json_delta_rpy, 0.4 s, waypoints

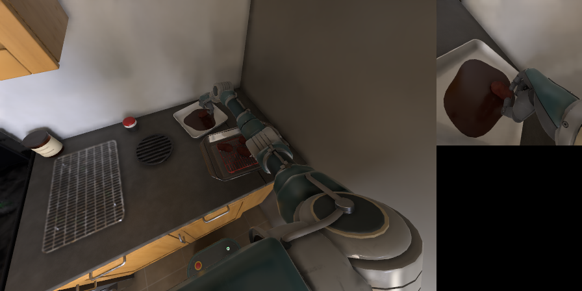R 739 -253 946, 5 -1 -100, 96 28 5, 10, tips 18 29 106, 17 65 108, 6 44 74, -10 40 66, -21 39 60. Base. Head -25 55. Camera 120 -35 1552, 52 -24 -82, -42 -91 0

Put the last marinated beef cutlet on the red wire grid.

{"arm": {"position": {"x": -2.5, "y": 7.9, "z": -37.0}, "rotation": {"roll": 1.2, "pitch": 0.1, "yaw": 2.0}, "thumb": {"thumb_x": 0.0, "thumb_y": -0.2, "thumb_z": 0.0}, "index": {"index_x": 0.0, "index_y": 0.1, "index_z": -0.5}, "middle": {"middle_x": -0.1, "middle_y": 0.0, "middle_z": -0.7}, "ring": {"ring_x": -0.1, "ring_y": 0.5, "ring_z": -0.2}, "little": {"little_x": 0.2, "little_y": 0.2, "little_z": 0.1}}, "base": {"forward": -0.2, "left": 0.2, "turn_left": 0.0}, "head": {"pan": 0.1, "tilt": 0.0}}
